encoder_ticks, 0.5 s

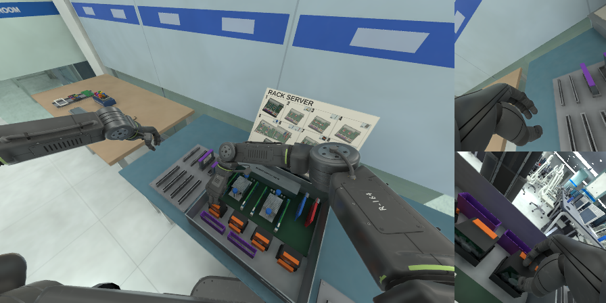R joints 79 7 -106 72 125 -69 -96, 408 64 78, -1 1 -100, -86 51 1, 17, tips 13 24 104, 20 53 104, 5 54 105, -8 34 55, -18 33 50. L joints 112 69 -122 108 65 -49 50, 543 331 216, 0 0 -100, -100 0 0, 18, tips 13 -24 104, 20 -54 105, 6 -55 105, -8 -34 56, -18 -33 50. Torso joints 770. Base. Camera 131 10 636, 69 5 -72, 8 -100 0
2943,2128,841,2870,3466,1261,954,17,13,24,104,20,53,104,5,54,105,-8,34,55,-18,33,50,3320,2831,657,3277,2790,1493,2621,18,13,-24,104,20,-54,105,6,-55,105,-8,-34,56,-18,-33,50,770,0,0,2048

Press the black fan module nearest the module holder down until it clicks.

2936,2118,816,2851,3468,1277,937,19,13,23,104,20,56,106,5,55,106,-9,34,55,-18,33,50,3321,2829,657,3272,2796,1493,2615,18,13,-25,104,20,-55,106,6,-55,105,-9,-33,56,-18,-33,50,768,0,0,2048
